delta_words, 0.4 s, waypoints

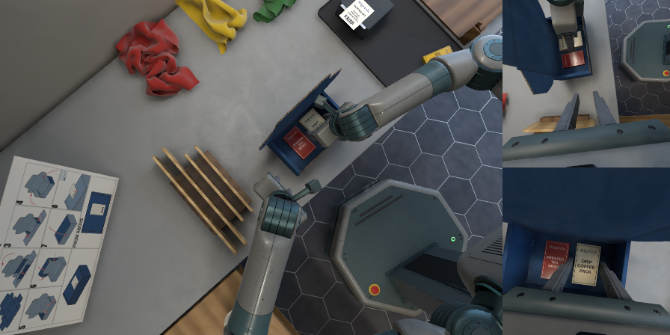R 202 1078 234, -16 97 18, 73 0 69, 66. L 81 963 48, 10 96 27, 68 14 -72, 34. Base. Camera 1858, 0 99 10, 100 0 0

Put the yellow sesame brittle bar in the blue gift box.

R right 12 up 90 away 6 ccw 1 L right 0 B500500500
